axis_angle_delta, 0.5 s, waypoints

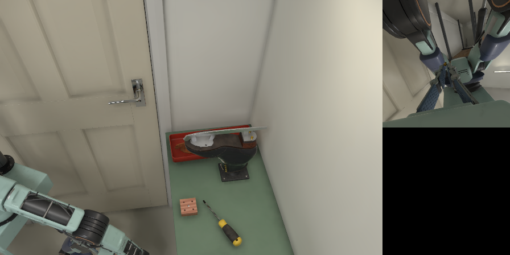R 185 79 573, -100 -3 -6, 3 -100 0, 9. Base. Camera 804 -234 1891, -22 61 -76, 94 35 0

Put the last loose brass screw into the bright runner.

position: 1.1 0.0 -0.2; gripper: 0.8
base: 0.0 0.0 0.0
